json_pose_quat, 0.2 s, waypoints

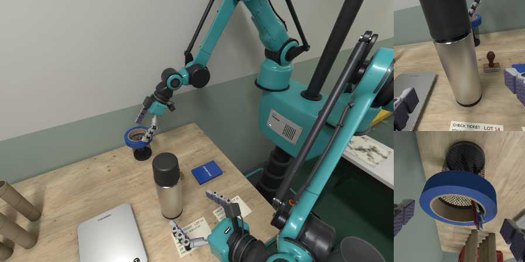R 718 -243 138, 60 -5 -80, 9 100 0, 116. L 699 159 161, 21 -92 -34, -98 -22 -1, 116. Camera 814 380 645, -39 -66 -65, -87 50 1
{"right": {"position": [0.718, -0.243, 0.138], "rotation": [0.317, 0.042, 0.948, -0.015], "gripper": 0.116}, "left": {"position": [0.699, 0.159, 0.161], "rotation": [0.355, 0.639, -0.514, 0.450], "gripper": 0.116}}

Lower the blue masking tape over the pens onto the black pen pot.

{"right": {"position": [0.693, -0.233, 0.174], "rotation": [0.316, 0.042, 0.948, -0.016]}}
